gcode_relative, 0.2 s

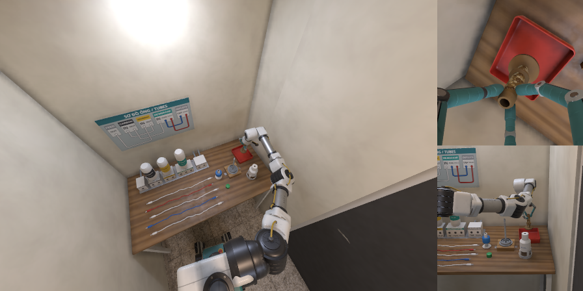R 761 -455 188, 37 -12 -92, -16 97 -19, 17, tips 0 -16 198, 12 7 198, -13 7 199. Base. Camera 50 -31 1211, 59 -15 -79, -26 -97 0

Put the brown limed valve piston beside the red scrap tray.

G91 G1 X-0.3 Y-0.4 Z-16.6 A0.0 B0.0 C0.0 S2.7
